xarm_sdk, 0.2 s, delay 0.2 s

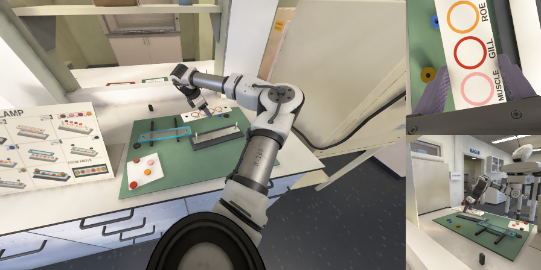R 815 11 113, 21 -45 -87, -91 -41 0, 59. Base. Head 3 46. Camera 251 4 517, 70 3 -71, 5 -100 0
arm.set_servo_cartesian([815.3, 11.3, 112.7, 180.0, -29.7, -65.5])
arm.set_gripper_position(457)
base.move(0.0, 0.0, 0.0)
head.move(2.7, 45.6)

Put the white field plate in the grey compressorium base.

arm.set_servo_cartesian([809.0, -78.3, 116.0, 179.5, -29.9, -66.1])
arm.set_gripper_position(383)
base.move(-0.1, -0.2, 0.0)
head.move(2.9, 45.5)
